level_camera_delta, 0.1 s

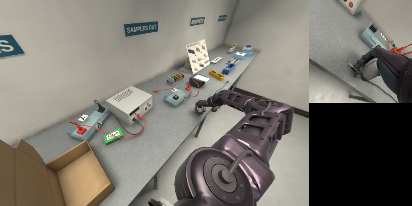R 292 531 524, 0 100 0, -71 0 71, 8, tips 13 21 105, 20 43 105, 6 41 105, -8 34 48, -18 34 43. Base. Head -50 40. Camera 543, 0 65 76, 100 0 0

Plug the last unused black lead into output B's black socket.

R499491500500500500492t500514496i499495498m499494497r500500499l500500499 B500500500
